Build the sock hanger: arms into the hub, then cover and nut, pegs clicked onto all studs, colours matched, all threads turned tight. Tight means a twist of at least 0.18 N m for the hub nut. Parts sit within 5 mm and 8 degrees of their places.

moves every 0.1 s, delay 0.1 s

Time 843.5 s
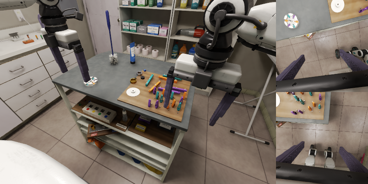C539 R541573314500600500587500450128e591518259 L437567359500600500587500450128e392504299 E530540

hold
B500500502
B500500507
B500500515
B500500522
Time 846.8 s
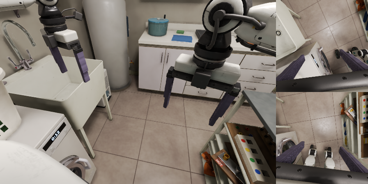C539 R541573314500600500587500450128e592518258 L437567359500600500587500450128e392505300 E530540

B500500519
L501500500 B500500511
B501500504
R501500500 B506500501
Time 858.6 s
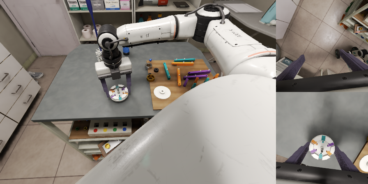C549 R479610344500600500595500531089e554535346 L359563210500600500574500567128e401501148 E458550

R502502511500485500500
R502509509500488500500
R501513507500492500500
R501514503500496500500
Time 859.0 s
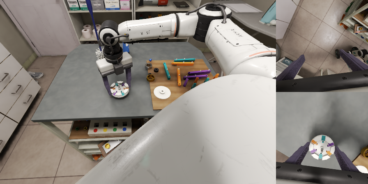C549 R480610349500600500586500551089e555535346 L359563210500600500574500567128e401501148 E458550

R500512501
R500506500
hold
R500501500
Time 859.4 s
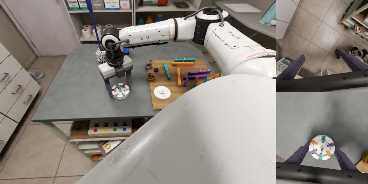C549 R480615350500600500584500554089e555537346 L359563210500600500574500567128e401501148 E458550

hold
R500501500500500500519
hold
hold
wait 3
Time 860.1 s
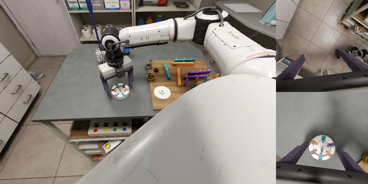C549 R480615349500600500584500554108e554537346 L359563210500600500574500567128e401501148 E458550

R500498500
R500489500
R501479500500500500460
R509471502500504500460
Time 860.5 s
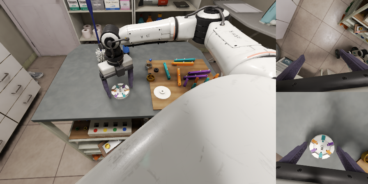C549 R480612349500600500584500554108e555536346 L359563210500600500574500567128e401501148 E458550

R519469506500509500460
R533478509500516500500e533489495
R545491513500522500460e542493491
R550497514499524500460
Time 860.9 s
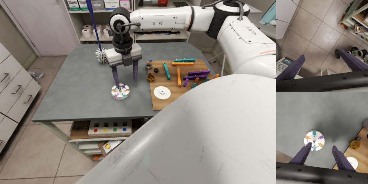C549 R492602353500600500593500537068e564532345 L359564210500600500574500567128e402501148 E458550

R550497514499524500461
R550496514500524499500
R551496514500524499500
R550496514500524499500
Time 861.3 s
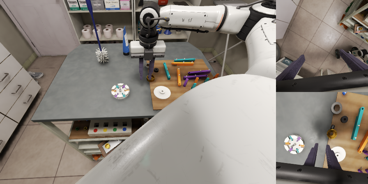C549 R514600359499600500600501501029e584531338 L359563210500600500574500567128e401501148 E458550

R550497514500524499500
R550497515500524500500
R550497515500524500500
R550496514500524499500
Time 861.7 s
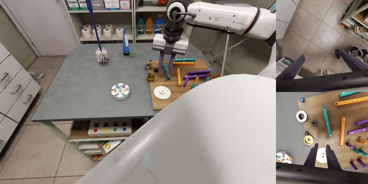C549 R536598365499600500593501464029e600532328 L359563210500600500574500567128e401501148 E458550

R550496514500524499500
R551497514500524499500
R551497514500524500500
R550496515500524500500e513504483
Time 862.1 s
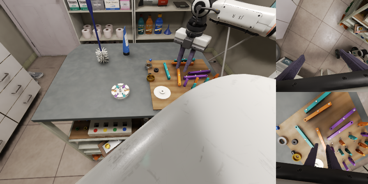C549 R559597371500600500574500432029e610532318 L359563210500600500574500567128e401501148 E458550

R550496515500523499500e510505486 Le500502501
R549496514500523499500e507502489
R549497514500524499500e505500491
R549500514500524499500e504500492
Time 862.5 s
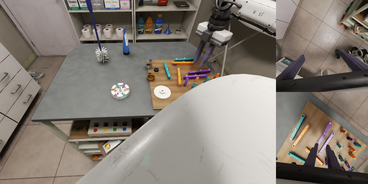C549 R581594378499600500544500410029e615533311 L359563210500600500574500567128e402501148 E458550

R544504513500521499500e502501496
R529511508501514499500
R513517504501506499500
R504512501
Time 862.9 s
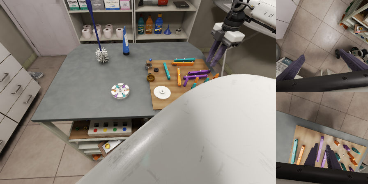C549 R597598382500600500519500402029e616534310 L359563210500600500574500567128e401501148 E458550

R500504501500500500500
hold
R500500500
R498500499500500500490
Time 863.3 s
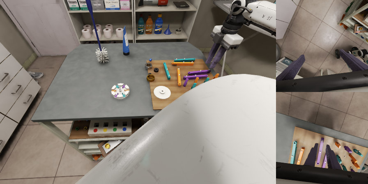C549 R597600382500600500518500402029e616534310 L359563210500600500574500567128e401501148 E458550

R490500499
R481501498500501500500
R471505497500502500500
R467511496500503500500
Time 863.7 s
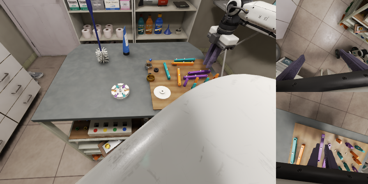C549 R592601382500600500517500401019e616533310 L359563210500600500574500567128e401501148 E458550

R477518497
R490523498
R498523499
R500519500
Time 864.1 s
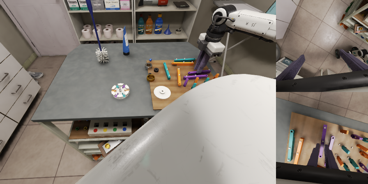C549 R583609380500600500515500401019e614533312 L359563210500600500574500567128e401501148 E458550

R500510501
R500503500
hold
R500500500
